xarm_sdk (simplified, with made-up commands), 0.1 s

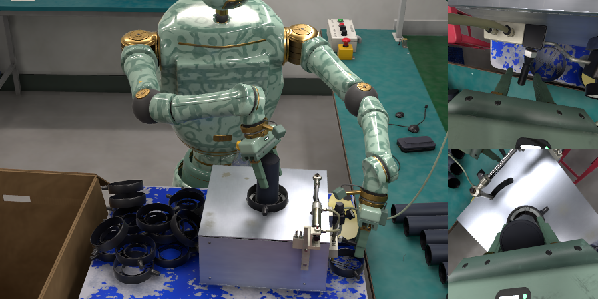R 625 79 231, 20 27 -94, 77 -64 -2, 55. L 752 286 89, 26 -22 -94, -92 24 -31, 43. Camera 2119 -174 1222, -85 8 -52, 9 100 0
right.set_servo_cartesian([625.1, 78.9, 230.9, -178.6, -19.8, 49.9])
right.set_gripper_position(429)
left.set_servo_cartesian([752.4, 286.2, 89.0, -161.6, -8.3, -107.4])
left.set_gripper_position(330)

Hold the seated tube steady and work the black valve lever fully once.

right.set_servo_cartesian([625.4, 78.9, 230.2, -178.6, -19.8, 49.9])
right.set_gripper_position(352)
left.set_servo_cartesian([752.4, 286.8, 88.5, -161.5, -8.2, -107.4])
